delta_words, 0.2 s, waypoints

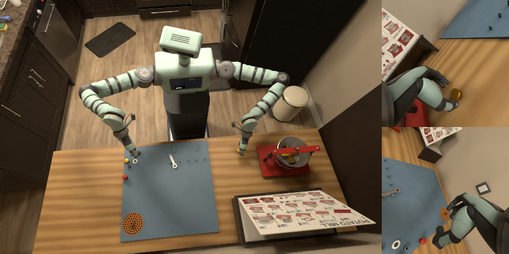R -290 920 311, -14 99 -4, 51 3 -86, 28, tips 13 12 90, 13 67 92, 5 36 62. L 284 1162 402, 0 100 0, 9 0 100, 40, tips 12 -13 105, 18 -65 105, 3 -66 105. Base. Camera 1207, -1 90 43, 100 1 0

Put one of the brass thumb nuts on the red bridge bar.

R right 0 tipaway 0 open 1t500500500i500500500m500500500 L left 1 down 12 near 1 open 1t500500500i500500500 B500500500
